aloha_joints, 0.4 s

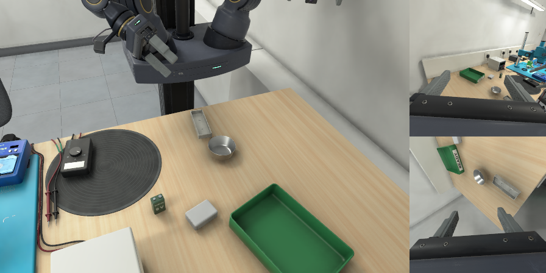R joints 36 -2 16 141 80 33 -24, 383 -175 184, 63 55 -54, -63 -3 -77, 79. L joints 29 -9 -4 136 89 63 38, 400 214 315, 78 -62 -7, -62 -78 -3, 110. Torso joints 440. Camera 990 -334 534, -66 29 -69, 37 93 3
[0.499, -0.156, -0.069, 2.372, 1.555, 1.092, 0.670, 1.00, 0.632, -0.038, 0.277, 2.459, 1.394, 0.582, -0.414, 0.72, 0.440]

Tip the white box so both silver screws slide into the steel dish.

[0.499, -0.156, -0.070, 2.371, 1.555, 1.093, 0.670, 1.00, 0.402, 0.002, 0.509, 2.524, 1.376, 0.022, -0.604, 0.64, 0.440]
